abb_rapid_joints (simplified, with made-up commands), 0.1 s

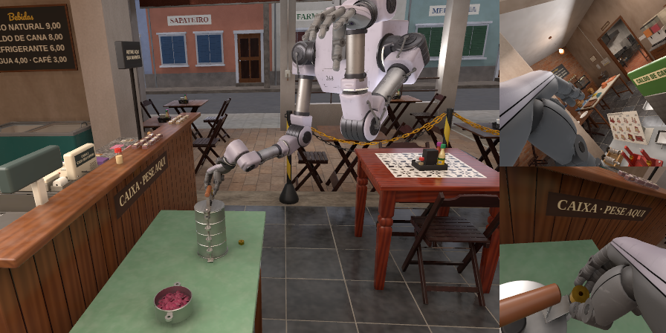R joints 0 1 85 -37 -73 100, 450 -381 1025, 26 1 -96, 4 -100 0, 20, tips 14 29 124, 22 65 126, 5 63 125, -12 42 56, -28 40 51. L joints 52 3 126 0 -106 0, 566 291 1588, 57 5 -82, -82 -2 -57, 96, tips 15 12 123, 26 -105 124, 5 -106 125, -16 -106 122, -40 -102 103. Torso joints 748. Base. Camera 1230 826 1601, -60 -73 -31, -77 64 -3
T_ROB_R: MoveAbsJ [0.3,1.2,85.0,-36.9,-72.7,100.3], v10, fine, tool0;
T_ROB_R: g_MoveTo 20.3;
T_ROB_R: Set_thumb [13.8,29.1,124.1];
T_ROB_R: Set_index [22.1,65.3,125.8];
T_ROB_R: Set_middle [5.0,63.5,124.5];
T_ROB_R: Set_ring [-11.7,42.5,55.8];
T_ROB_R: Set_little [-27.7,39.9,51.2];
T_ROB_L: MoveAbsJ [51.6,3.0,126.0,0.2,-106.1,0.2], v10, fine, tool0;
T_ROB_L: g_MoveTo 96.0;
T_ROB_L: Set_thumb [15.0,12.0,123.1];
T_ROB_L: Set_index [25.9,-105.4,124.4];
T_ROB_L: Set_middle [5.0,-106.2,125.3];
T_ROB_L: Set_ring [-16.1,-106.4,121.7];
T_ROB_L: Set_little [-39.7,-102.0,103.2];
Set_torso [748.1];
Set_base [0.0,0.0,0.0];

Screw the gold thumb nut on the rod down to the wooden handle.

T_ROB_R: MoveAbsJ [-6.0,7.2,92.5,-22.6,-58.8,76.7], v600, fine, tool0;
T_ROB_R: g_MoveTo 21.0;
T_ROB_R: Set_thumb [14.0,28.8,124.1];
T_ROB_R: Set_index [22.0,65.6,125.7];
T_ROB_R: Set_middle [5.0,64.5,124.5];
T_ROB_R: Set_ring [-11.6,42.0,55.8];
T_ROB_R: Set_little [-27.5,40.0,51.1];
T_ROB_L: MoveAbsJ [51.7,3.0,125.9,0.1,-106.1,0.2], v10, fine, tool0;
Set_base [-0.1,0.0,0.0];
